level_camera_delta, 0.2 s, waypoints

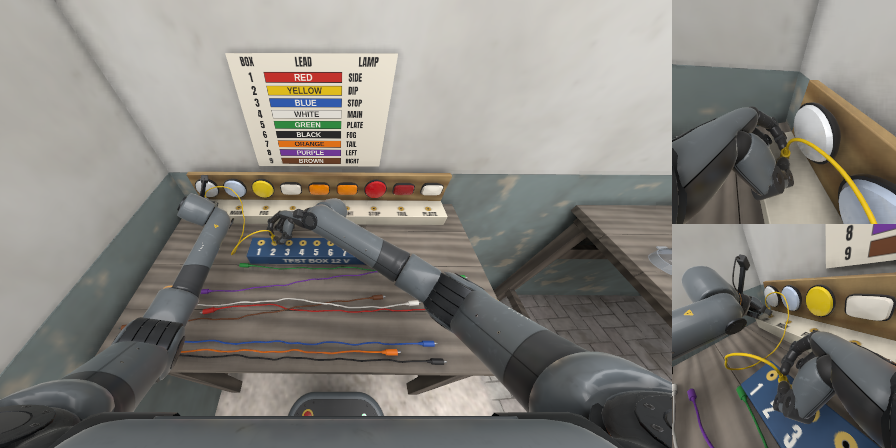R -198 559 435, -63 67 -40, -50 4 86, 1, tips 18 33 108, 25 57 109, 6 45 63, -14 43 56. L -461 567 597, 14 70 70, 99 -8 -11, 1, tips 17 -34 108, 25 -57 109, 6 -45 63, -14 -43 57. Base. Head 0 49. Camera 631, 0 75 66, 100 0 0

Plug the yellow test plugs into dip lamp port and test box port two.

R501504501500500500499t504523487i499479484m500500500r500500500 L501509502497499497499t505479487i499520486m500501499r500500500 B500500500 E501500
